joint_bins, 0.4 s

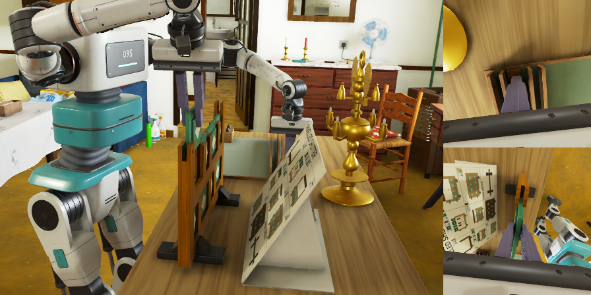R joints 118 49 -104 66 -59 102 97, 513 -327 320, -6 29 -96, -97 -23 -1, 17. L joints 91 29 -112 61 -78 72 -46, 589 255 44, 0 0 -100, -97 -26 0, 0. Torso joints 387. Base. Camera 914 -1184 546, -35 89 -29, 93 37 3

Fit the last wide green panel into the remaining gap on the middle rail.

125 131 128 132 127 124 128 1 128 128 128 128 128 128 128 0 128 128 128 128
